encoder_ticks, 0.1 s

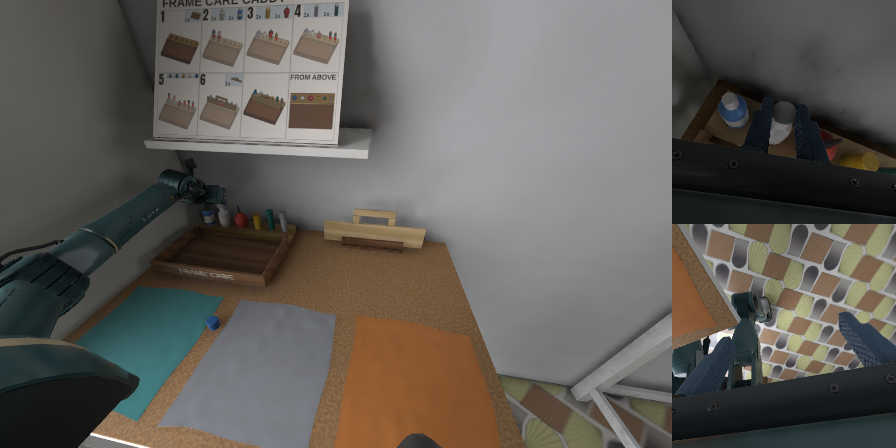R joints 97 96 -75 138 -73 105 -136, 255 -352 180, 0 1 -100, 0 -100 -1, 110. L joints 55 62 -41 64 -126 49 18, 630 607 126, 72 27 -64, 35 -94 0, 23. Torso joints 326. Base. Head 18 33. Camera 114 27 474, 80 26 -55, 31 -95 0
3154,3143,1194,3619,1214,3242,501,110,2673,2756,1583,2774,617,2609,2253,23,326,0,0,2048,2253,2424

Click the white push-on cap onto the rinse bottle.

3154,3143,1194,3619,1214,3242,501,110,2677,2754,1582,2767,628,2612,2238,0,326,0,0,2048,2252,2425
